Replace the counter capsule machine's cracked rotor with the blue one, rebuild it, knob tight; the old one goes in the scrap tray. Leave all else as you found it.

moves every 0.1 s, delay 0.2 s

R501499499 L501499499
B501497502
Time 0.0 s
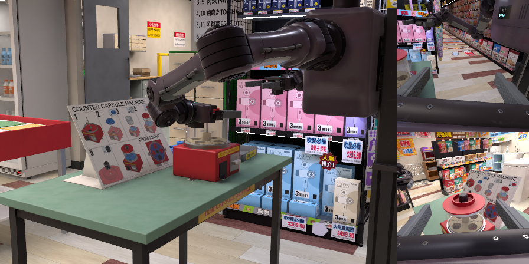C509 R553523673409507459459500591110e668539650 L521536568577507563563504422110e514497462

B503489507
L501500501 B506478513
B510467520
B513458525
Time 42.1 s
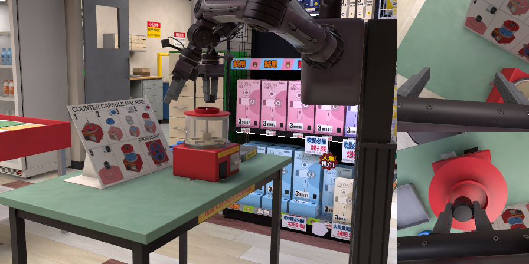C509 R514534655500600500436500424033e578430696 L481532597458591507517500598110e541465527

R544512525500515500500e509510547 L527500542500514500500e489490519
R541521524500515499500e505516543 L526500542500514500500e489491521
R538527523500515499500 L526500543501514500500e489491523
R535533520500515500500 L526500542501514500500e489491525
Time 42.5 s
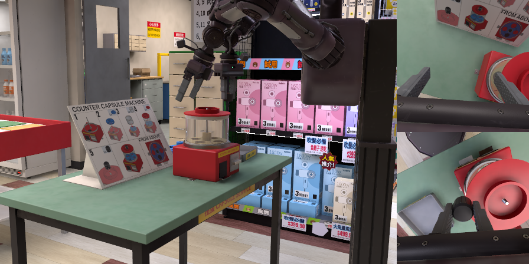C509 R533538666499600499420499439033e584433716 L493531616461591516538500592110e537459536

R532538517500515500500e491526528 L527499541500514500500
R527543515500515500500e482541532 L525499538500513500500
R522546513500515500500e479551530 L522500536501512500500
R517547510501515500500e479553525 L519500530501509500500
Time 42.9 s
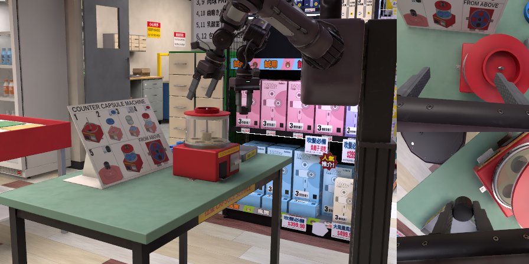C509 R547554675500600499409500460033e581445729 L504531634465590524557500582110e532454547

R514548508501515500500e482553519 L516499523500506500500
R512550505500515500500e486556516 L512499515500504500500
R509549504500514501500e490554512 L508499509
R506545502500512501500e494549508 L504500504
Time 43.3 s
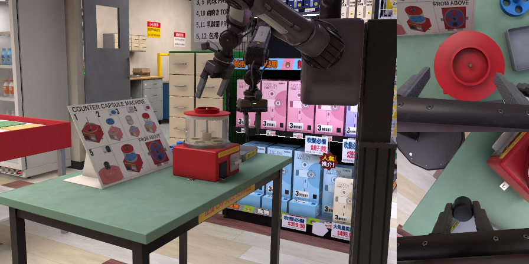C509 R554576679501600500402500482033e573469739 L511532647468590528567500574110e530452556

R504540501500509500500e497540505
R502532501500505500500
R501524500500503501500 L501499499
R501517499
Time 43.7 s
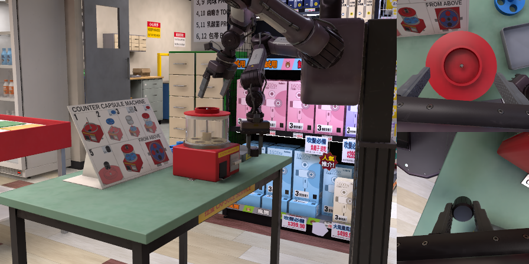C509 R556596681501600500400501499033e571487741 L512532649468590529568500574110e530452557

R501512499e500512500
R501506500e502509501
Re500504500
hold
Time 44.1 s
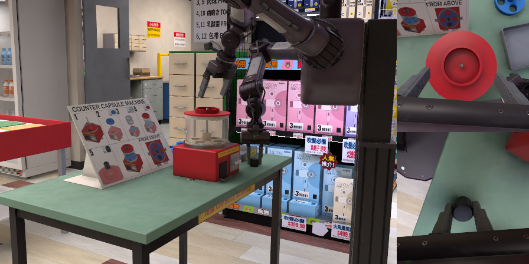C509 R556603681500600500400500500033e571491741 L512532649468590529568500574110e530452557

hold
hold
hold
L500499499
L500499498
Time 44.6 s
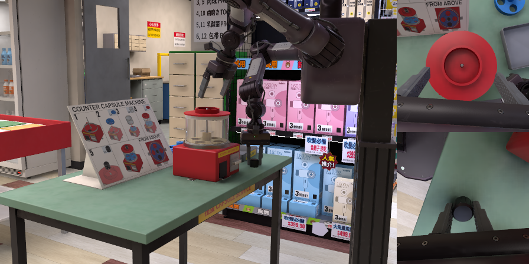C509 R556603681500600500400500500033e571491741 L512532649468590529567500574110e529451557

hold
hold
hold
R501499500
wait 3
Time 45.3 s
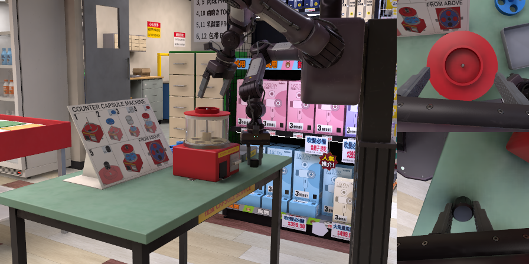C509 R557603681500600500400500500033e571491741 L512532649468590529567500574110e529452557

R500500499500500500513
hold
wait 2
R501499500
hold
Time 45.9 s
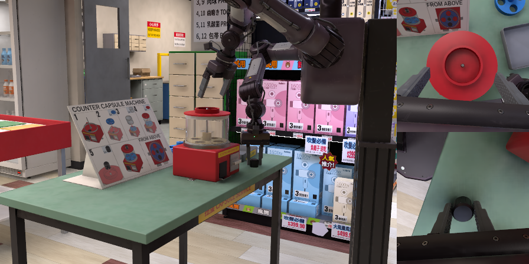C509 R556603681500600499400500500046e571491741 L512532649468590529567500574110e530452557

R501497500 L501501500
R501491499 L498506502
R500483499 L495512505
R500474499 L493517507
